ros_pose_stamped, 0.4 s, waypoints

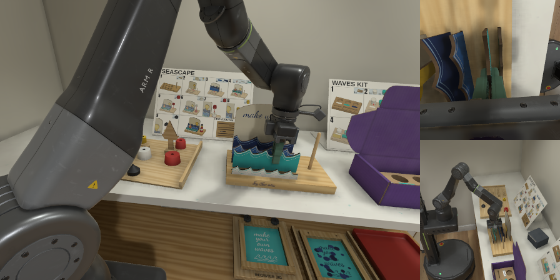R 465 -371 79, 0 0 -100, -100 -1 0, 5. Base. Camera -99 -218 377, 91 7 -41, 10 -99 5
pose: {position: {x: 0.4654, y: -0.3713, z: 0.0793}, orientation: {x: -0.711, y: 0.703, z: -0.001, w: 0.001}}
gripper: {position: 0.0047}
base: {forward: 0.0000, left: 0.0000, turn_left: 0.000}

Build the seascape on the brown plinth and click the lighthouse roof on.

pose: {position: {x: 0.4656, y: -0.3708, z: 0.0748}, orientation: {x: -0.711, y: 0.703, z: -0.001, w: 0.001}}
gripper: {position: 0.0000}
